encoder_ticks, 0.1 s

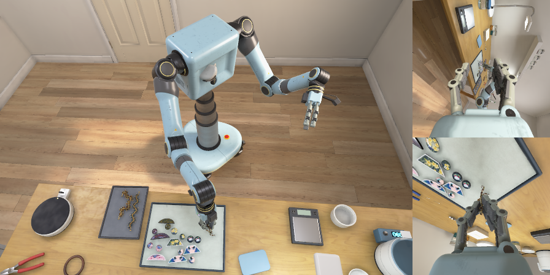R joints 54 26 69 12 -104 -13, 630 -491 842, 21 -17 -96, 1 99 -17, 4. L joints 46 2 100 -127 89 56, 629 74 1011, 48 -78 -40, 21 -34 92, 50. Torso joints 326. Camera 849 -600 1840, -46 32 -83, 63 77 -6
2658,2340,2830,2180,862,1895,4,2567,2073,3182,609,3064,2689,50,326

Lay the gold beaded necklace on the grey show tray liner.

2616,2362,2963,2174,861,1896,5,2566,2072,3183,607,3064,2689,50,326
